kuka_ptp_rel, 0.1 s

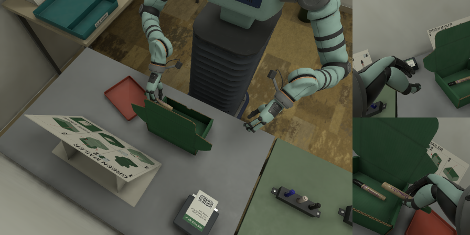R joints 21 27 -33 112 29 -78 81, 481 -110 116, 17 29 -94, 98 -10 15, 11, tips 13 25 105, 18 48 106, 3 50 106. L joints 8 41 0 127 66 -78 66, 448 241 227, 18 -49 -85, -98 -10 -15, 27, tips 12 -19 104, 18 -59 105, 3 -59 105. Torso joints 299. Base. Camera 891 225 983, -39 -24 -89, -51 86 -1

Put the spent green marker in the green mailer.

R: PTP_REL {A1 1.73, A2 -2.69, A3 -1.77, A4 -2.40, A5 -1.38, A6 -0.32, A7 0.51}
R: GRIP(0.0)
L: GRIP(27.0)
